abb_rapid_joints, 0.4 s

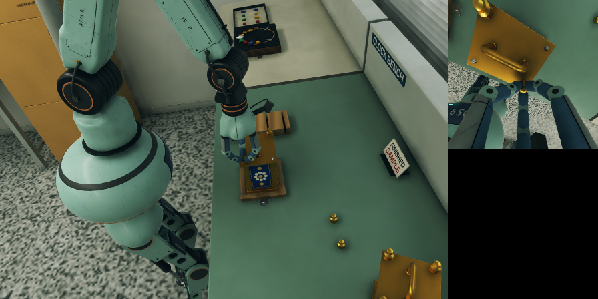R joints 36 20 132 4 26 73, 289 -211 152, -1 0 -100, -37 -93 1, 7, tips 0 -12 146, 10 5 146, -9 5 145. Torso joints 322. Base. Camera 121 -826 755, 15 73 -66, 93 -34 -17
MoveAbsJ [35.5,19.8,131.6,4.0,25.9,72.9], vmax, fine, tool0;
g_MoveTo 6.8;
Set_thumb [0.0,-11.7,146.3];
Set_index [10.4,5.3,146.1];
Set_middle [-9.4,5.3,145.3];
Set_torso [321.9];
Set_base [0.0,0.0,0.0];

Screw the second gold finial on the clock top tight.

MoveAbsJ [35.6,19.7,131.8,4.3,25.6,124.8], vmax, fine, tool0;
g_MoveTo 0.0;
Set_thumb [0.0,1.0,139.4];
Set_index [-5.3,-2.7,136.3];
Set_middle [2.7,-3.4,137.2];
Set_base [-0.1,0.1,0.0];
